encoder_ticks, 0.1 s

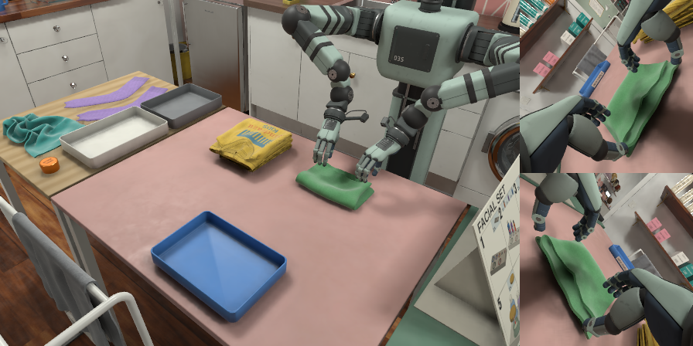R joints 103 24 58 113 44 46 -24, 523 -55 854, 21 4 -98, 95 22 22, 58, tips 13 4 104, 18 74 105, 3 75 105, -11 75 102. L joints 105 33 56 115 32 39 -42, 527 82 861, 19 -7 -98, -93 32 -20, 50, tips 13 -9 105, 18 -71 105, 3 -71 105, -11 -71 102. Torso joints 699. Base. Camera 1429 415 1534, -63 -51 -59, -63 78 0
3223,2320,2713,3337,2545,2571,1774,58,13,4,104,18,74,105,3,75,105,-11,75,102,3243,2429,2684,3353,2407,2490,1575,50,13,-9,105,18,-71,105,3,-71,105,-11,-71,102,699,0,0,2048

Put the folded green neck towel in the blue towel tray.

3216,2318,2706,3333,2530,2575,1763,65,13,1,104,18,78,105,3,78,105,-11,78,102,3232,2426,2678,3347,2392,2496,1565,57,13,-5,104,18,-75,105,3,-75,105,-11,-75,102,699,0,0,2048
